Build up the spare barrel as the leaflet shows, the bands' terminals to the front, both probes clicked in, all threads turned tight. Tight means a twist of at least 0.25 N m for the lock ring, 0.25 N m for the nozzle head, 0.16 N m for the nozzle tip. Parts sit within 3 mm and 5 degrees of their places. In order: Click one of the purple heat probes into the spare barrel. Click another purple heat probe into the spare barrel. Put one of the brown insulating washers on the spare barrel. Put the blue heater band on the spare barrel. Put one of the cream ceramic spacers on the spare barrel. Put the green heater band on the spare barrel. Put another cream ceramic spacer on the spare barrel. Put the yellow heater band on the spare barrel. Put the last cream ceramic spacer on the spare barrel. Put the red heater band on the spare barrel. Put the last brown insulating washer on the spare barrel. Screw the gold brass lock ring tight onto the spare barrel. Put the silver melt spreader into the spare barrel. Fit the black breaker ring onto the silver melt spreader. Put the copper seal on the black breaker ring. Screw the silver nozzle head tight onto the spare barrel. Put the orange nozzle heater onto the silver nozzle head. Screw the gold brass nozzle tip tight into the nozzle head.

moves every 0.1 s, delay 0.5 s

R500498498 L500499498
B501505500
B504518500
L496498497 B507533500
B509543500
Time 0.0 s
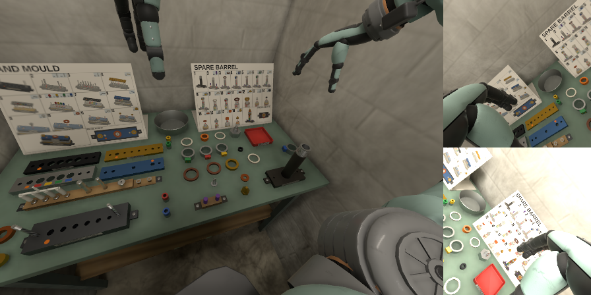C545 R556530343500600500449500586080t513490603i518589604m503590605e617524282 L477515303500600500551500414081t513510603i518411604m503410605e432479233 E470536

B510546500
R497497498 B509541501
B507530501
B503514500
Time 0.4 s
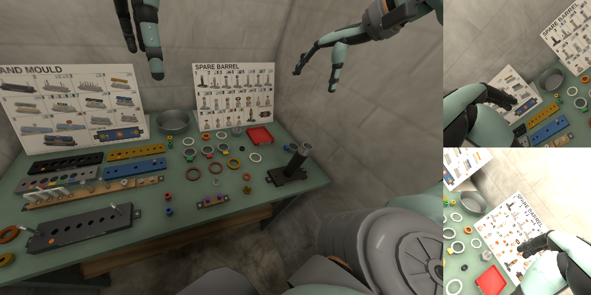C545 R555531342499600500449500586080t513490603i518589604m503590605e615524282 L477515302499600500551500414081t513510603i518411604m503410605e431479233 E470536

hold
hold
hold
hold
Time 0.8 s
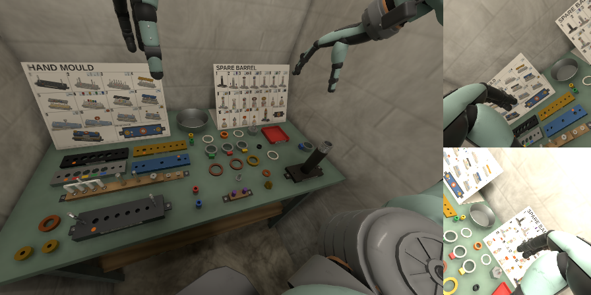C545 R556529343501600500449500586080t513490603i518589604m503590605e621524284 L478515303501600500551500414081t513510603i518411604m503410605e437479234 E470536

hold
hold
hold
hold
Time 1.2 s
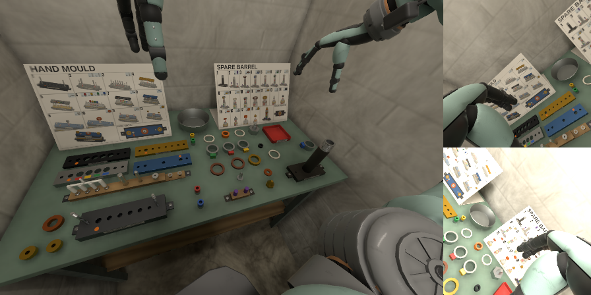C545 R556530343499600500449500586080t513490603i518589604m503590605e615524282 L478515303499600500551500414081t513510603i518411604m503410605e432479233 E470536

R501497498e500496499 L501497498
R499490497e500485494 L499491497e502492497
R499482496501500500500e501473489 L499483496501500500500e505483494
R500476495e501466488 L500476495e507477493
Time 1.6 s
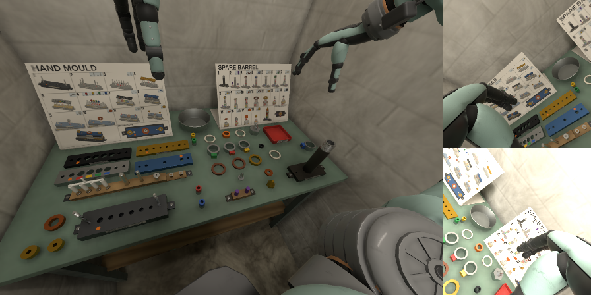C545 R556530343500600500449500586080t513490603i518589604m503590605e617524283 L477515303500600500551500414081t513510603i518411604m503410605e433479233 E470536

R501472496e500464491 L501472495e508476494
R501473498e499468495 L500473498e507478496
R499477500e500473497 L499478500e505480498
R498478501e500474498 L499480500e504481498
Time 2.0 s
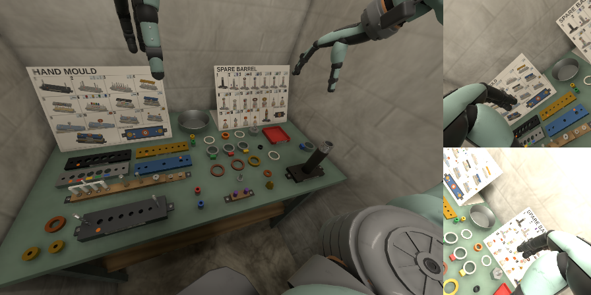C545 R555530343500600500449500586080t513490603i518589604m503590605e616523282 L477515303500600500551500414081t513510603i518411604m503410605e432480233 E470536

R498479500e500476498 L498480500e503481498
R499481498e501477498 L498481499e503481498
R499479498e501477498 L499480498e503481499
R499479499e500476499 L499480498e503482500
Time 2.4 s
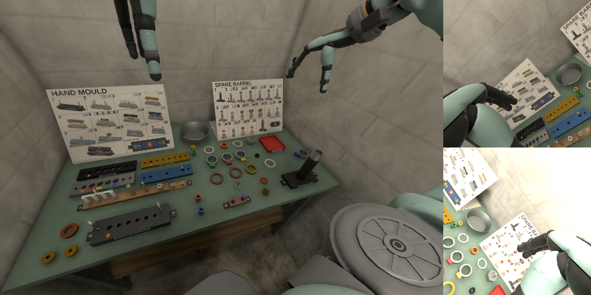C542 R552530349500600501449499586080t513490603i518589604m503590605e613520284 L474514308500600501551501414081t513510603i518411604m503410605e432481235 E470536

R499482500e500477499 L499482500e503482500
R499486500e501477497 L499487501e502483501
R499492500500500500500e500481496 L499493500e500489502
Re499490497 L498498499e500497502
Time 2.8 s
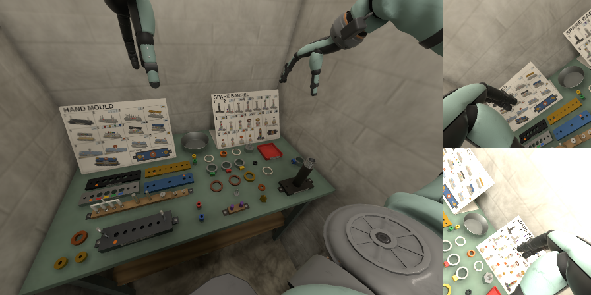C540 R549532353500600500449500586080t513490603i518589604m503590605e611519287 L471516312500600500551500414081t513510603i518411604m503410605e431482237 E470536

hold
L499497499500500499500
R499497499
L500498497500500500500
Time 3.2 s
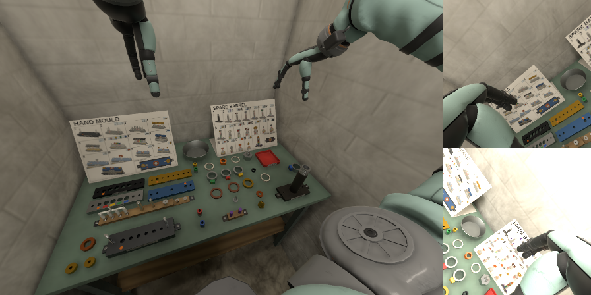C539 R546535358500600500448500586080t513490603i518589604m503590605e608519291 L468520317500600501551501414081t513510603i518411604m503410605e430484241 E470536

R499500498500499499500
R496507499499497498500
R490519502497493496500
R485535505496487494500
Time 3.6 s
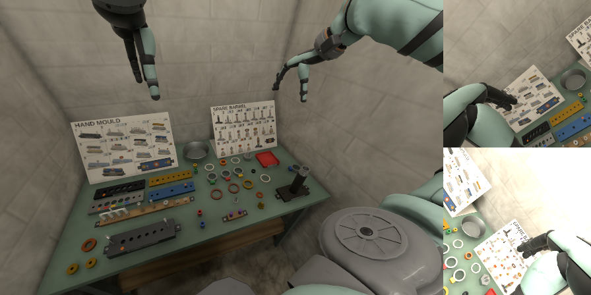C539 R546535358500600500448500586080t513490603i518589604m503590605e608517290 L468520317501600500551500414081t513510603i518411604m503410605e429484241 E470536

R480551505494482493500
R477565501493478492500
R475578494492474494500e493534531
R475588484490471497500e494550531
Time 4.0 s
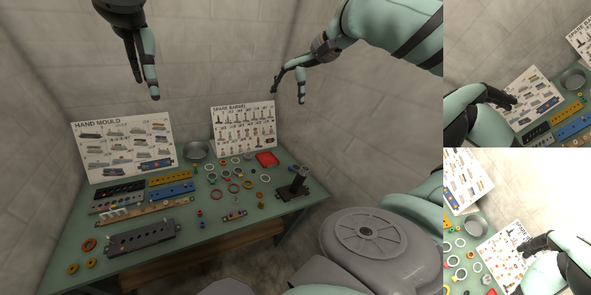C539 R545538358502600499445502584080t513490603i518589604m503590605e608517291 L468520317500600500551500414081t513510603i518411604m503410605e429484241 E470536

R477595472490469500500e497563524
R478597460490468505500e499573513
R480594447490470510500e500581499
R482588435491474515500e503584481
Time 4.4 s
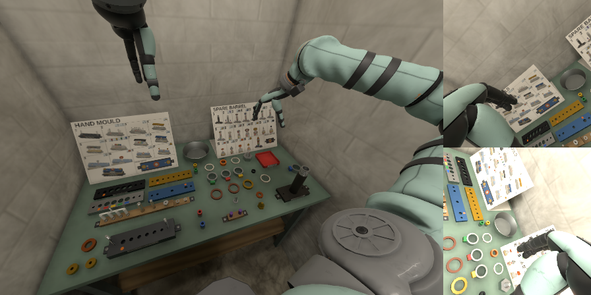C539 R536564360515598492424517563080t513490603i518589604m503590605e605525303 L468520317500600500551500414081t513510603i518411604m503410605e429484241 E470536

R484577427493479519500e506582461
R486565423496484521500e506577443
R488551425499490522500e504566428
R490538430501496521500e502553417
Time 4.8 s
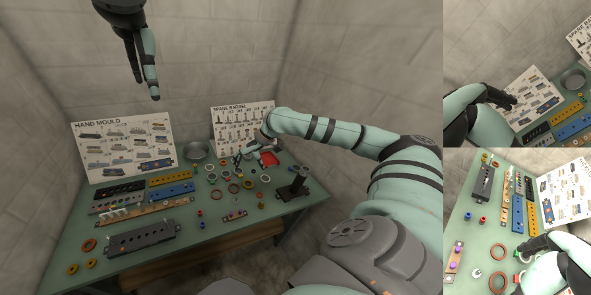C539 R527608345518597484404521518080t513490603i518589604m503590605e604552313 L468520317500600500551500414081t513510603i518411604m503410605e429483241 E470536

R492527438504502518500e498538411
R496519448506506515500e494523410
R500512458507509511500e489510414
R503508467508511507500e486500422
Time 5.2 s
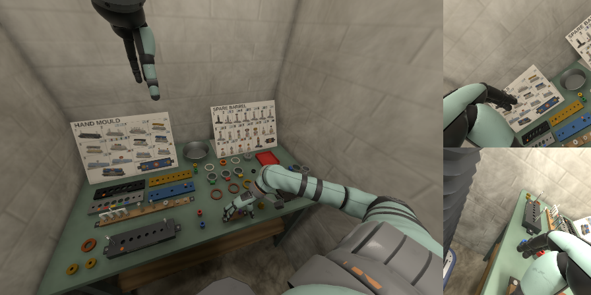C539 R519640314494597478401491488080t513490603i518589604m503590605e606588297 L468520317500600500551500414081t513510603i518411604m503410605e429484241 E470536

R506505475508511503500e484493433
R507504481508509500500e483491445
R507502486506508499500e485490458
R506501491504506499500e489491471
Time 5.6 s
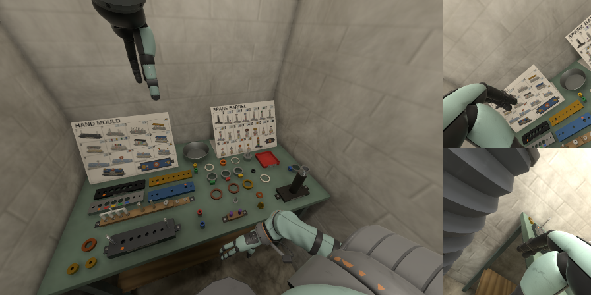C539 R516652289468594485406466491080t513490603i518589604m503590605e606606258 L468520317500600500551500414081t513510603i518411604m503410605e429484241 E470536

R504500495503503499500e493494483
hold
R500499499
hold
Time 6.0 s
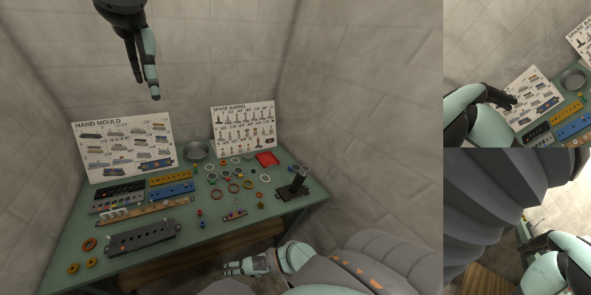C539 R519655280463593502407463501080t513490603i518589604m503590605e599604228 L468520317500600500551500414081t513510603i518411604m503410605e429484242 E470536

hold
hold
hold
R499498499
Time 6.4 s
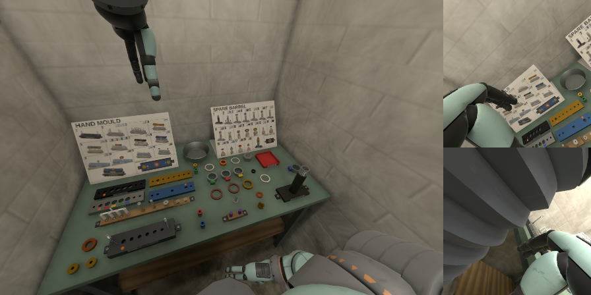C539 R521655278464593507407464504080t513490603i518589604m503590605e596601219 L468520317500600500551500414081t513510603i518411604m503410605e430484242 E470536

R499497498
R499497499
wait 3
B501499496
B503496489
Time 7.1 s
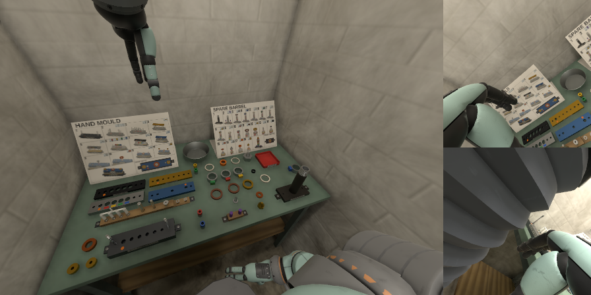C539 R521655278464593507407464504080t513490603i518589604m503590605e596601219 L468520317500600500551500414081t513510603i518411604m503410605e429484242 E470536

B506492479
B508489470
B511485461
B513482453
L501499502 B514479445
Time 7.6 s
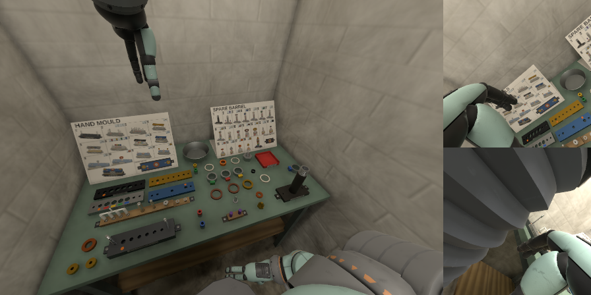C539 R520655278464593507407464504080t513490603i518589604m503590605e596601220 L468520317500600500551500414081t513510603i518411604m503410605e430484242 E470536

B516476438
B518474433
B518472429
B519471425
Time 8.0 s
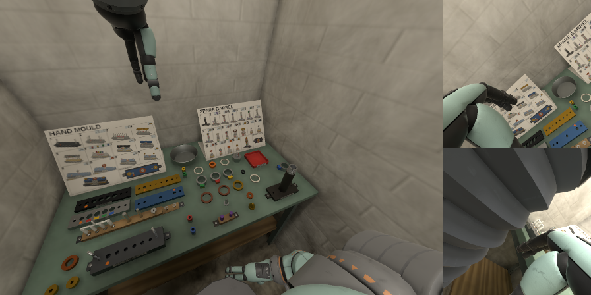C539 R521655279464593507407464504080t513490603i518589604m503590605e596601220 L468520317500600500551500414081t513510603i518411604m503410605e430484243 E470536

B520470422
B520469421
B520469421
B520470422
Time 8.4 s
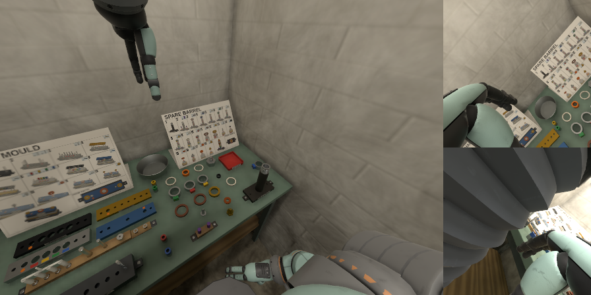C539 R521655278464593507407464504080t513490603i518589604m503590605e596601220 L468520317500600500551500414081t513510603i518411604m503410605e430484242 E470536

B519471425
B518472428
B518474433
B516476438
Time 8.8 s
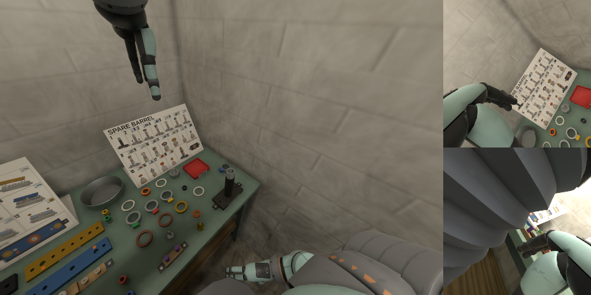C539 R521655278464593507407464504080t513490603i518589604m503590605e596601219 L468520317500600500551500414081t513510603i518411604m503410605e430484242 E470536

B514478444
B513481452
B511485461
B508489469
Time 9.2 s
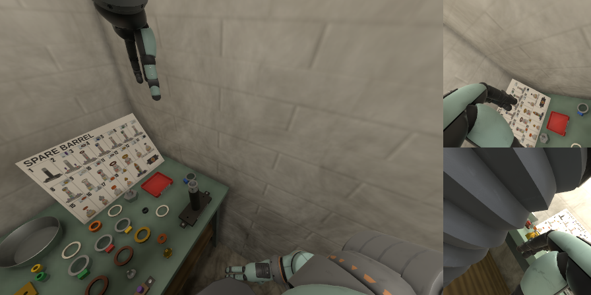C539 R521655278464593507407464504080t513490603i518589604m503590605e596601219 L468520317500600500551500414081t513510603i518411604m503410605e430484241 E470536

B506492478
B504495488
hold
hold
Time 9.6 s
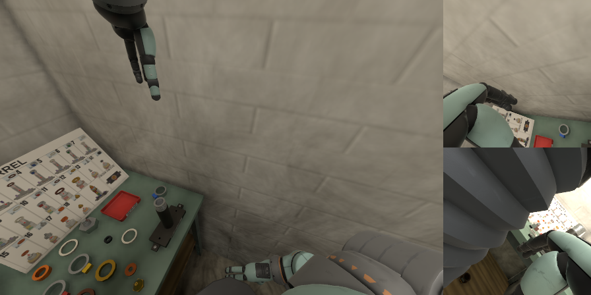C539 R520655278464593507407464504080t513490603i518589604m503590605e596601219 L468520317500600500551500414081t513510603i518411604m503410605e429484241 E470536

hold
E504500
E521500
E549500
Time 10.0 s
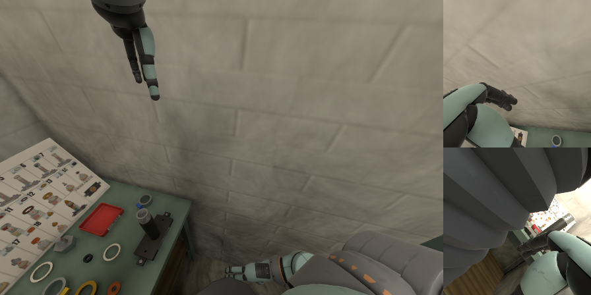C539 R520655278464593507407464504080t513490603i518589604m503590605e595601219 L468520317500600500551500414081t513510603i518411604m503410605e429484241 E470536

E581500
E611500
E634500
E647500
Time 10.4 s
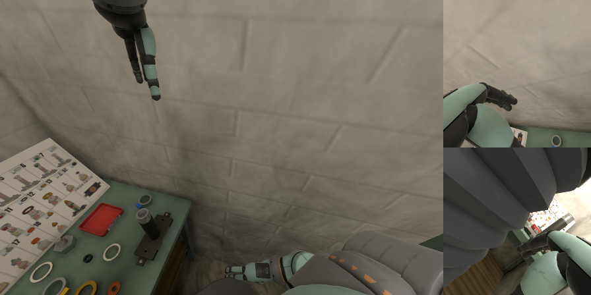C539 R521655278464593507407464504080t513490603i518589604m503590605e596601219 L468520318500600500551500414081t513510603i518411604m503410605e430484242 E470536

E650500
E642500
E625500
E599500
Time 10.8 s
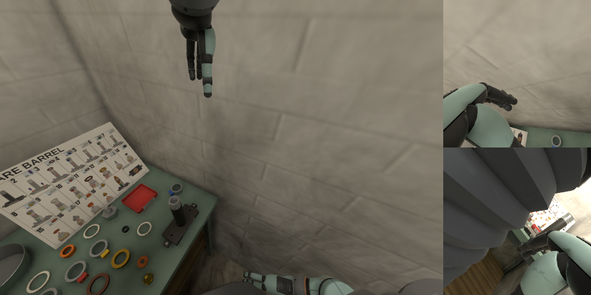C539 R534655270468593517412464531080t513490603i518589604m503590605e589601191 L496520323500600500523500403081t513510603i518411604m503410605e437484262 E487536

E565500
hold
hold
hold
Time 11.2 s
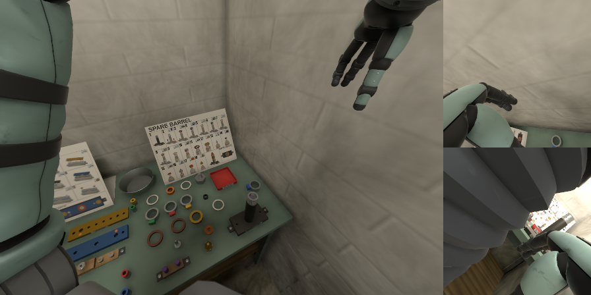C539 R552655240485593533449464578080t513490603i518589604m503590605e548601145 L554520306500600500460500408081t513510603i518411604m503410605e470484293 E524536

hold
hold
hold
hold
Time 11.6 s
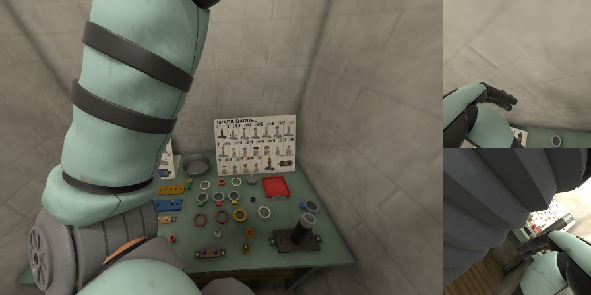C538 R553655221497593536478464591080t513490603i518589604m503590605e517601133 L577520282500600500431500427081t513510603i518411604m503410605e494484299 E544536

Lm500501500
Li498500500m500513500
Li497500500m500540488
Li496500500m501547471
Li497500500m502536460
Li498500500m502516468
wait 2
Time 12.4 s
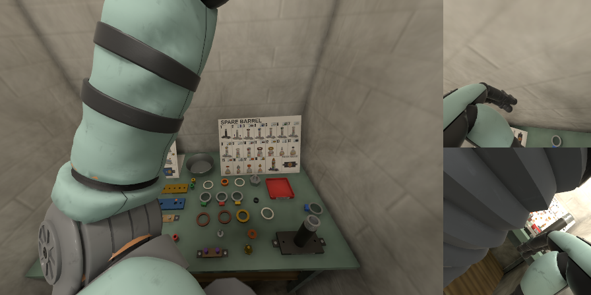C538 R553655221498593536480464591080t513490603i518589604m503590605e515601133 L578520281500600500430500428081t513510603i517411604m503418605e495484299 E545536

hold
L499499501
L498503503500502502500
L497510506500504505500
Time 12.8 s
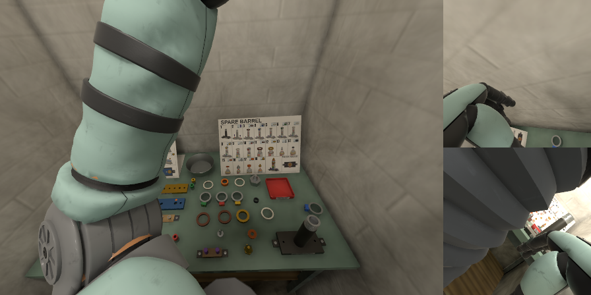C538 R553655221498593536480464591080t513490603i518589604m503590605e515601133 L578520281500600500430500428061t513510603i513411604m505462565e495484299 E545536

L496518510499507508500
L495526513498511511500
L493533516498514513500e509522528
L489539519498517515500e509529534
L486544520496521517500e507534536
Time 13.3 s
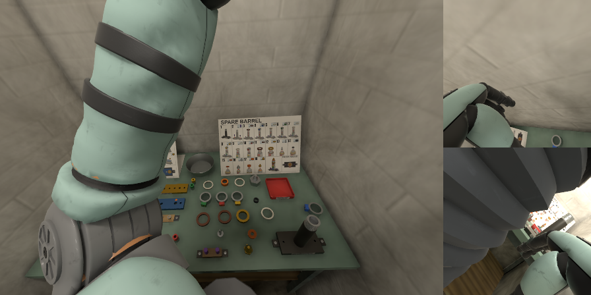C538 R553655221498593537480464591080t513490603i518589604m503590605e515601133 L577521282499600500429499429061t513510603i513411604m505463563e495484300 E545536

L482549521494524517500e504539538
L478553522493526517500e501546540
L474555521492529516500e498552539
L469557520490531515500e493557537
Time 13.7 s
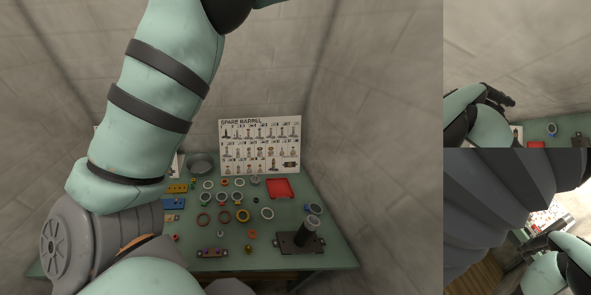C538 R553655221498593537480464591080t513490603i518589604m503590605e515601133 L575533287483599499420486441061t513510603i513411604m505463563e498491309 E545536

L465558519488533513500e486561535
L461558517487534510500e479565531
L457558514486534507500e474568525
L454557512485534505500e467567519
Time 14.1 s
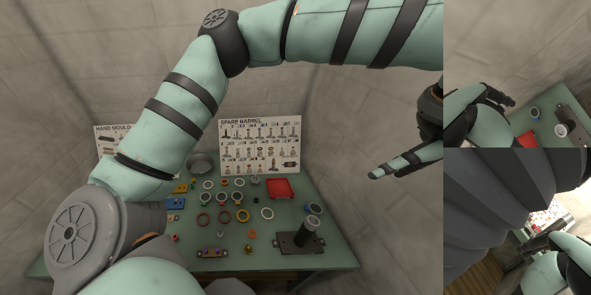C538 R553655220498593536480464591080t513490603i518589604m503590605e515601132 L567555296459591503412461475061t513510603i513411604m505463563e499508326 E545536

L452554509485533503500e461562512
L450551505485531500500e456559506
L448548501485530498500e452555500
L448544497485528497500e451549494
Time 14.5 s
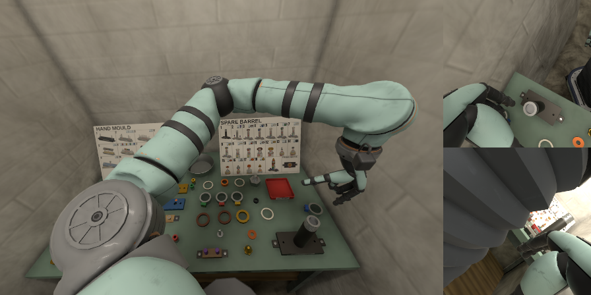C538 R553655220498593536480464591080t513490603i518589604m503590605e515601132 L551581304446583512421445527061t513510603i513411604m505463563e493536341 E545536

L448539494486527496500e450541489
L449534492487525495500e450533486
L452529490488522495500e452526483
L455524488489520495500e456521482
